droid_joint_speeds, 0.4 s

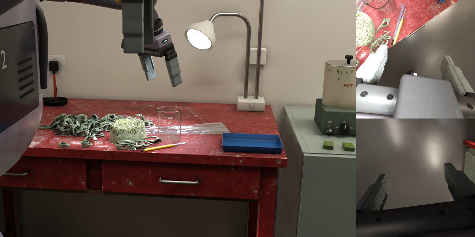R joints 121 0 -82 81 -60 101 -94, 338 47 385, 0 0 -100, 0 100 0, 94. L joints 46 115 -49 116 -90 70 -124, 311 563 224, 22 22 -95, 73 -69 1, 94. Torso joints 349. Camera 474 -745 487, -9 96 -27, 100 10 1

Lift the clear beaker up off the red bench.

[0.00, 0.00, 0.00, 0.00, 0.00, 0.00, 0.00, 0.00, 0.48, -0.10, -0.68, -0.09, -0.39, -0.10, 0.19, 0.00, -0.002]
